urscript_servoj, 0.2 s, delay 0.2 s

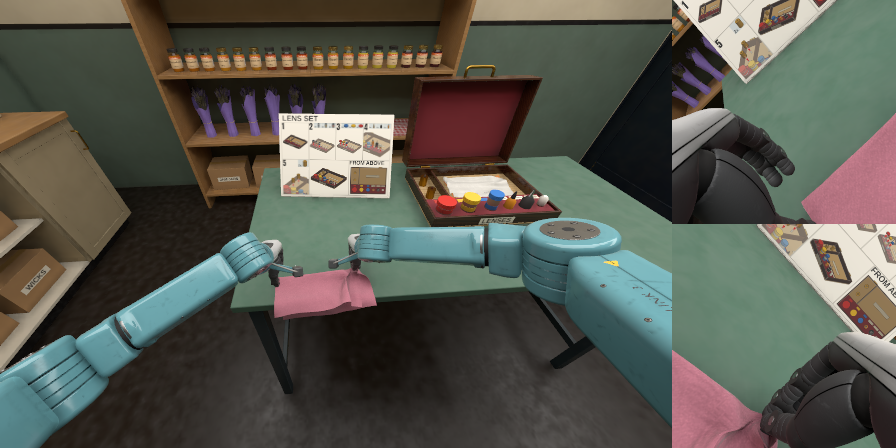R joints 76 22 -102 78 -144 56 -100, 578 -100 32, 0 0 -100, 100 0 0, 0, tips 18 43 123, 21 51 125, 6 46 125. L joints 49 23 -60 92 17 -74 57, 550 108 57, 4 0 -100, -100 0 -4, 44, tips 15 -18 125, 21 -76 125, 4 -76 125. Torso joints 371. Base. Head -5 42. Camera 131 -7 594, 74 -6 -67, -9 -100 0
servoj([1.3324, 0.3789, -1.7806, 1.3652, -2.5063, 0.9692, -1.7426]) # right
rq_move(255) # right
set_thumb([0.018, 0.043, 0.123]) # right
set_index([0.021, 0.051, 0.125]) # right
set_middle([0.006, 0.046, 0.125]) # right
servoj([0.8537, 0.4092, -1.0554, 1.5979, 0.2888, -1.2924, 1.0026]) # left
rq_move(139) # left
set_thumb([0.015, -0.018, 0.125]) # left
set_index([0.021, -0.076, 0.125]) # left
set_middle([0.004, -0.076, 0.125]) # left
set_torso([0.371])
set_base([0.000, 0.000, 0.0000])
set_head([-0.0860, 0.7337])

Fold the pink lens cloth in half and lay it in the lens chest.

set_thumb([0.019, 0.067, 0.111]) # right
set_index([0.019, 0.032, 0.116]) # right
set_middle([0.005, 0.038, 0.120]) # right
servoj([0.7304, 0.5127, -1.1032, 1.8679, -0.0283, -1.2947, 1.1781]) # left
rq_move(140) # left
set_thumb([0.015, -0.017, 0.125]) # left
set_head([-0.0838, 0.7333])
